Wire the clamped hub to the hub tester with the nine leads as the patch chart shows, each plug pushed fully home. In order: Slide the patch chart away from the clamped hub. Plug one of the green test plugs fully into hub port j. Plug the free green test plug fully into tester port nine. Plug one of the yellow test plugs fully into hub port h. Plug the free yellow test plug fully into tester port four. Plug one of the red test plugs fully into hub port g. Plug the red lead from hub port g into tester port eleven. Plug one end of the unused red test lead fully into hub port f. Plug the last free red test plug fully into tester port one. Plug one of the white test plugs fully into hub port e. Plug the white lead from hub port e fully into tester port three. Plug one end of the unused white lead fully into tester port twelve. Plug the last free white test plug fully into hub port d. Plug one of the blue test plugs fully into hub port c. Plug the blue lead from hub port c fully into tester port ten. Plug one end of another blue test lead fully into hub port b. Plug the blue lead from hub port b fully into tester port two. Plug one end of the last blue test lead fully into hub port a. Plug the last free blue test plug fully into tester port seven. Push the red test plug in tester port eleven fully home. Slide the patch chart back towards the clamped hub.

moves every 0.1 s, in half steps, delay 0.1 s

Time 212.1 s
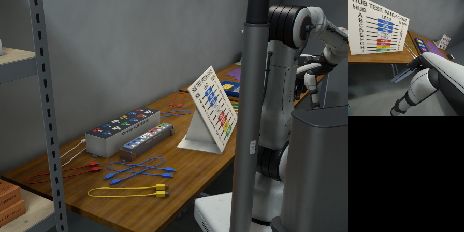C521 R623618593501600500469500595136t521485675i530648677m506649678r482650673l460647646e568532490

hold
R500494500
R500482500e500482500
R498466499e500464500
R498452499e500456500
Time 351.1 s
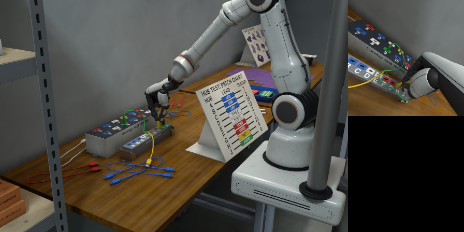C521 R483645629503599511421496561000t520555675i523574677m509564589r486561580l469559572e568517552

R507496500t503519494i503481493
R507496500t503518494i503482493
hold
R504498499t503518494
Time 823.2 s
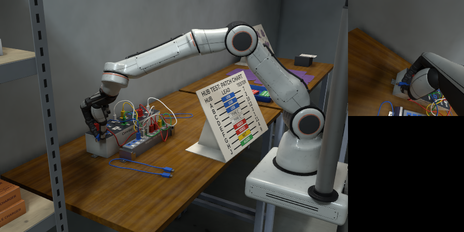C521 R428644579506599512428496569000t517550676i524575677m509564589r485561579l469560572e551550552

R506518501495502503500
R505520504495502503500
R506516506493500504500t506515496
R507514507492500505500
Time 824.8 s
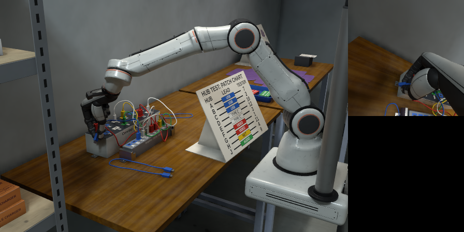C521 R427637577500600504429498570000t515550676i524574676m509564589r485561579l469560572e554547553

R522404538527498482500
R531412554532500479500
R538426566535500477500
R547446582538500475500
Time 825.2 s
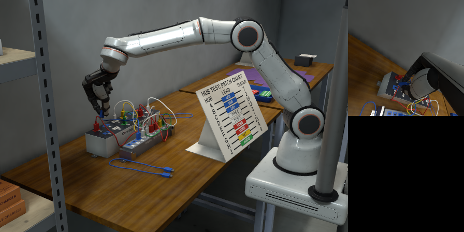C521 R434618589514596525428492569000t515550676i524574676m509564589r485561579l469560572e555546553

R551464593538500475500
R556478604533502478500
R558488610525502484500
R559494615515500490500
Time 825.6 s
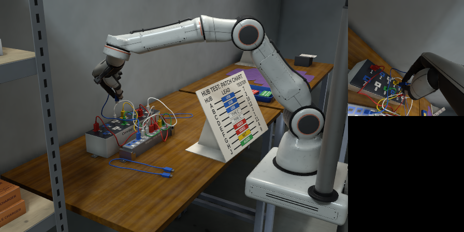C521 R446612611528584546427488567000t515550676i524574676m509564589r485561579l469560572e558544556

R557502609508500495500
R548514588508500497500
R536526565506500498500
R519532536
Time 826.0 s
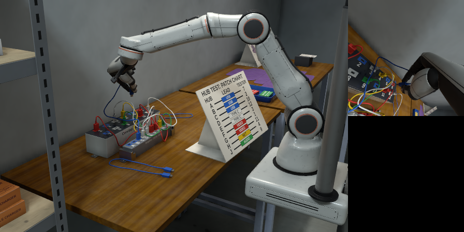C521 R455615631530581550426487566000t515550676i524574676m509564589r485561579l469560572e563541561

R509534513502500499500
R503522501
hold
hold
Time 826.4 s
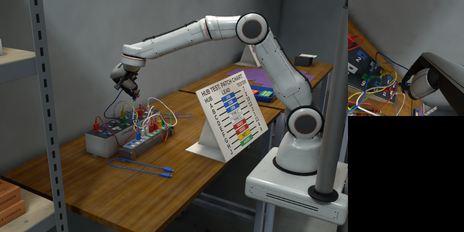C521 R456620633530581550426487566000t515550676i524574676m509564589r485561579l469560572e562542562

hold
R502510496511504502500
R503522493519506504500
R501530490519506504500
R501528494514504503500
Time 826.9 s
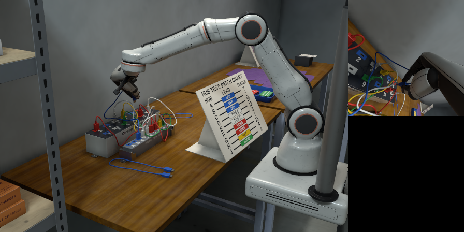C521 R456623632530577556428479567000t515550676i524574676m509564589r485561579l469560572e560543560

R501530494507502500500
R501528494
R498524494
R497522492
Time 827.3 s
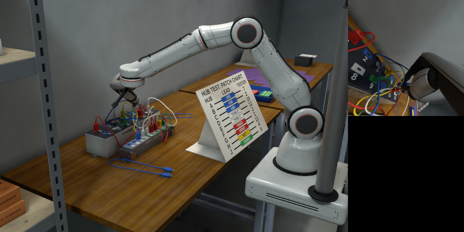C521 R456629631531574560430476567000t515550676i524574676m509564589r485561579l469560572e556546559

R497520492
R499518496
R502516499
R503512501
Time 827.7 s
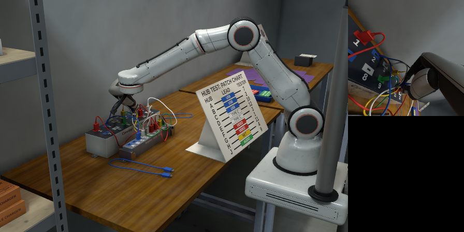C521 R455634630531574560430476567000t515550676i524574676m509564589r485561579l469560572e554547559

R503506501
hold
hold
R504500499493500504500
